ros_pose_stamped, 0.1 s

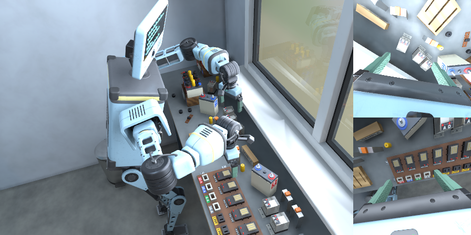R 333 -436 204, 0 1 -100, 0 -100 -1, 110. L 479 -82 204, 1 0 -100, -44 90 0, 110. Base. Camera 97 -1125 1113, 7 76 -65, 96 -22 -15
right_pose: {position: {x: 0.3326, y: -0.4360, z: 0.2043}, orientation: {x: -1.000, y: 0.000, z: 0.000, w: 0.005}}
right_gripper: {position: 0.1100}
left_pose: {position: {x: 0.4790, y: -0.0824, z: 0.2040}, orientation: {x: -0.228, y: 0.974, z: -0.001, w: 0.004}}
left_gripper: {position: 0.1099}
base: {forward: 0.0000, left: 0.0000, turn_left: 0.000}

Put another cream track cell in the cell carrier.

right_pose: {position: {x: 0.3326, y: -0.4358, z: 0.2044}, orientation: {x: -1.000, y: 0.000, z: 0.000, w: 0.005}}
left_pose: {position: {x: 0.4791, y: -0.0820, z: 0.2040}, orientation: {x: -0.228, y: 0.974, z: -0.001, w: 0.004}}
base: {forward: 0.0000, left: -0.0036, turn_left: 0.000}
